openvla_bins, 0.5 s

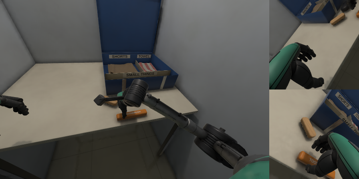R -58 101 475, -9 78 61, -30 -61 73, 47, tips 15 16 125, 21 78 125, 4 78 126, -12 78 122, -28 81 109. L -377 100 301, -8 70 71, -24 68 -70, 62, tips 15 -8 124, 21 -85 126, 4 -86 125, -13 -86 122, -28 -88 109. Base. Head -22 24. Camera 433, 10 -78 -61

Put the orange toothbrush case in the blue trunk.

126 139 135 128 128 128 126 128 128 128 128 128 128 128 128 128 128 128 128 128 128 128 128 128 128 128 128 128 166 128 128 128 128 128 128 128 128 128 128 128 128 128 128 128 128 128 128 128 128
